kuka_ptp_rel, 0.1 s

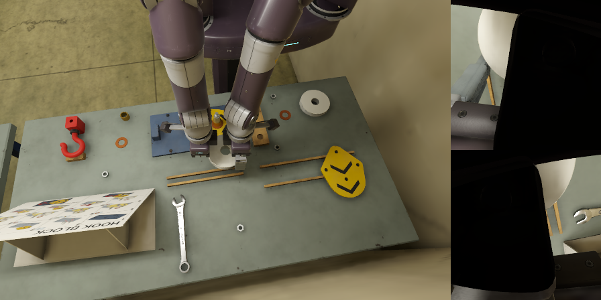R joints 3 24 53 99 -6 4 -80, 338 -206 121, -1 0 -100, 99 -13 -1, 0. L joints -45 57 9 96 -3 19 -50, 352 -97 120, 0 2 -100, -99 12 0, 94. Torso joints 894. Base. Camera 641 -181 816, -39 6 -92, 15 99 0

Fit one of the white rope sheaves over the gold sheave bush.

R: PTP_REL {A1 0.06, A2 0.03, A3 -0.38, A4 0.39, A5 -0.18, A6 -0.04, A7 0.13}
R: GRIP(0.5)
